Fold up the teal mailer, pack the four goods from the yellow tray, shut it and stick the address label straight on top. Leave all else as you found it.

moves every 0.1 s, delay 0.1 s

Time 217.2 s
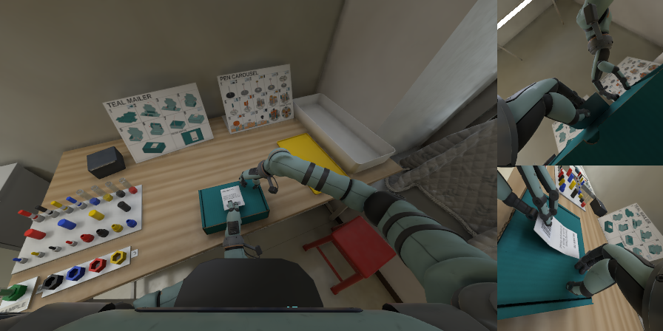C552 R503647336499600501405499532026t513520604i518560605m504558605e585599289 L488643313489550586507587451000t513466604i518458605m503459603e427628235 E500549

R498493499i500501501
R487490497m500505502
R469491494i500498500m499499500
R458495490i500498499m499496498
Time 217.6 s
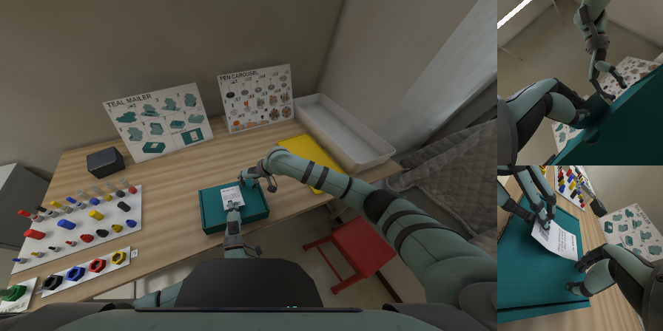C552 R500645336499600500405499532029t513520604i518561606m504563607e584598290 L488643313488550586507587451000t513466604i518458605m503459603e427628234 E500549

R457501488
R469506490
R487508495m500499500
R498507498
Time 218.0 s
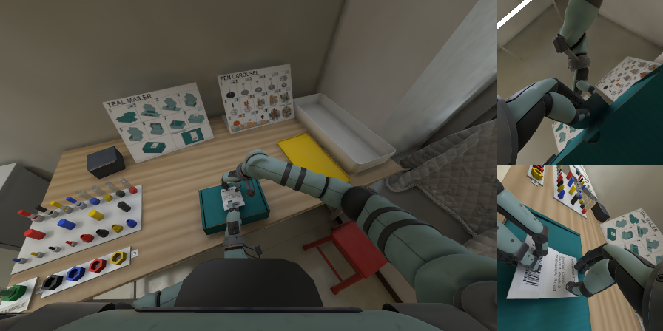C552 R484646332500600500405500532027t513520604i518559605m503559605e572600293 L489643313489550586507587451000t513466604i518458605m503459603e428628234 E500549

Rt500501500
Rt500503500i500499500
Rt501507499i499496500m500498500
Rt501510498i499494499m500497499
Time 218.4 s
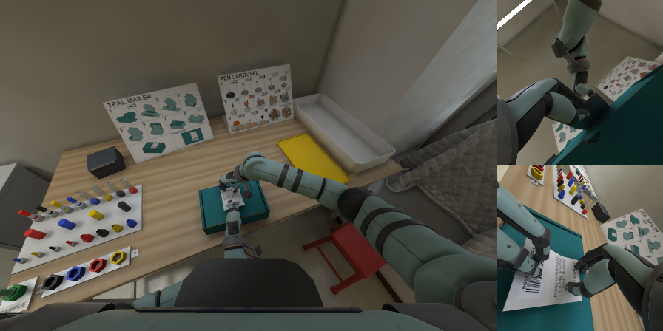C552 R483647332499600500405499532027t513519604i518559605m503559605e570600293 L488643313488550586507587451000t512467604i518458605m503459603e427628235 E500549

Lt500493498i499505498m501503499
Rt500496501i500502501m500501501 Lt499500500i500501500m500501500
Lt500501500i500499500m500499500
Lt500502500i500498500m499498500
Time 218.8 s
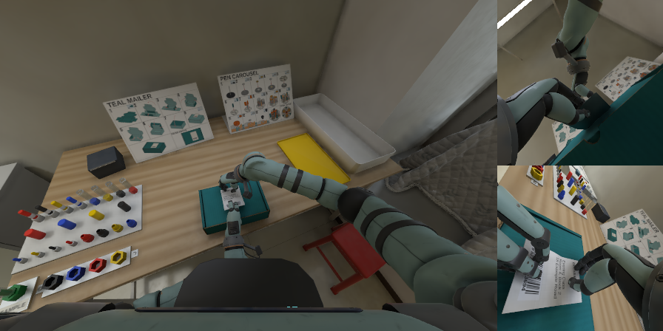C552 R483647332499600500405499532017t513527603i517556605m503556604e570600293 L489643313489550586507587451000t513467604i518458605m503459604e428628234 E500549

Ri501503501m500502501 Lt500502500i500497500m500497500
Rt499498500i501503500 Lt500502500i500495500m500497500
R500499500500500500500 Lt500508500i501485500m500491501
Rt499498500m500502500 Lt500509499i500487500m500491501
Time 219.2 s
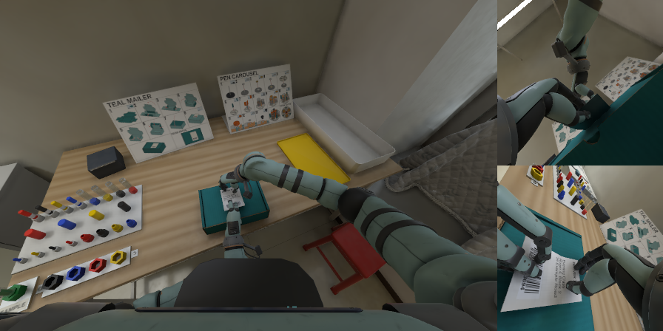C552 R483647332499600500405499532024t513521604i518557605m503558605e570600293 L488643313489550586507587451001t512470604i518458605m503456603e427628235 E500549

Rt500499500 Lt500509499i500489500m501492501
Ri500499500m500503501 Lt500507500i500496500m501496501
Ri499499500m500502501
Li500501499
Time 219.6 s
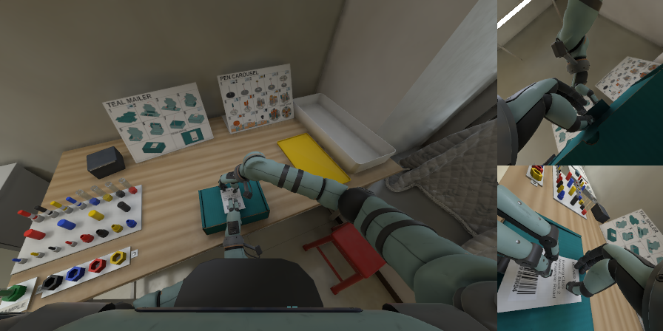C552 R483647332499600500405499532027t513520604i518560605m503559605e570600292 L488643313489550586507587451022t513480604i518445606m503446605e427628234 E500549

Lt500501500
R501500499 L502499492t500499500
R502502499500501499500 L507499479t500498500
R503503499500501498500m500500501 L500497472498500498500t500497500
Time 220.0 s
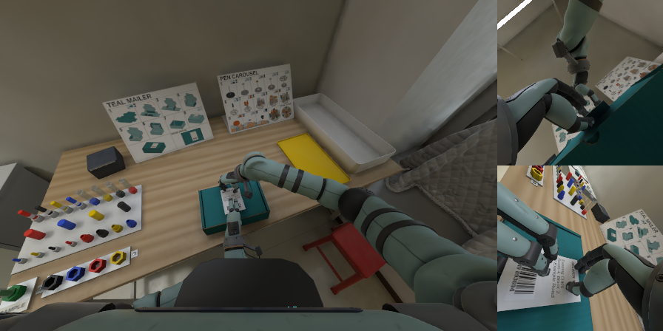C552 R483647332499600500405499532027t513520604i517559605m504559605e571600292 L489643312488550586507587451024t513482604i518446605m503446605e428628233 E500549

Rt499501500 L480495474494499494500
L463493484492498492500t500498500
R501503500m500499500 L457492494492499493500t500498500e462487486
R501501500 L456492503492499495500e461485494
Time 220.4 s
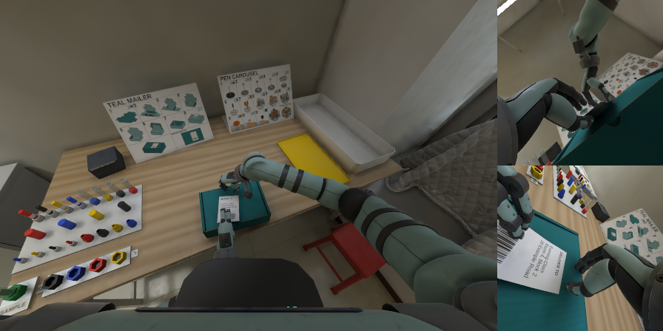C552 R483647332500600501406500533027t513520604i517559605m504560605e570600293 L483642303491556583512583445021t513479604i518446605m503446605e420626224 E500549

R502496499m500499500 L457491510493500497500
R505493490 L459490514494500498500
R508494475m500499500 L460490515495500498500
R508499471 L459490514495500498500e465477505
